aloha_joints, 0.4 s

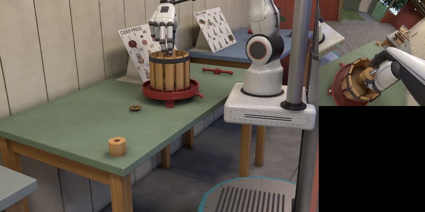R joints 21 5 107 -114 -106 91, 461 -39 981, -2 0 -100, -7 100 0, 46, tips 22 33 177, 34 101 178, 9 101 178, -14 61 80, -31 59 72. Torso joints 420. Base. Camera -25 1487 1302, 31 -89 -34, -95 -32 -3
[0.373, 0.095, 1.859, -1.989, -1.845, 1.592, 0.34, 0.022, 0.033, 0.177, 0.034, 0.101, 0.178, 0.009, 0.101, 0.178, -0.014, 0.061, 0.080, -0.031, 0.059, 0.072, 0.420, 0.000, 0.000, 0.000]

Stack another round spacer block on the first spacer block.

[0.373, 0.105, 1.896, -2.016, -1.779, 1.528, 0.23, 0.022, 0.044, 0.174, 0.033, 0.094, 0.177, 0.009, 0.096, 0.177, -0.015, 0.061, 0.080, -0.030, 0.059, 0.073, 0.421, 0.000, 0.000, 0.000]
